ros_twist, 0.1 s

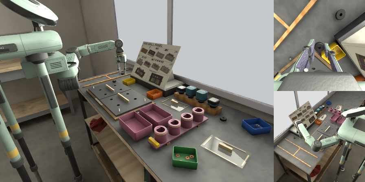R 692 190 81, 1 0 -100, 75 -66 1, 28. Base. Camera 77 -1020 514, 48 77 -42, 83 -55 -7

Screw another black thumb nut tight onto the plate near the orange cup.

twist: {linear: {x: -0.110, y: -0.183, z: 0.077}, angular: {x: -0.01, y: 0.02, z: 1.07}}
gripper: {position: 0.022}
cmd_vel: {linear: {x: 0.000, y: 0.000}, angular: {z: 0.00}}
